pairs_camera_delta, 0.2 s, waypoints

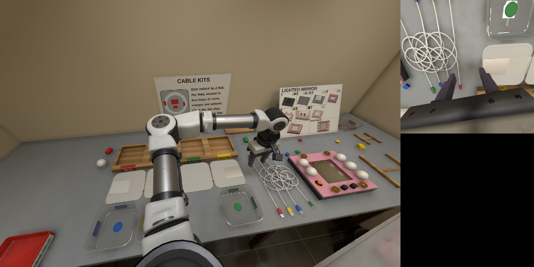R 247 124 600, 0 76 65, -95 21 -24, 54. Base. Head -20 40. Camera 575, 0 -77 -64

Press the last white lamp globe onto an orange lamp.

position x=-66 y=-2 z=+4 rotation rx=+0.0 ry=-1.9 rz=-1.6 | head pan=+0.1 tilt=+0.0
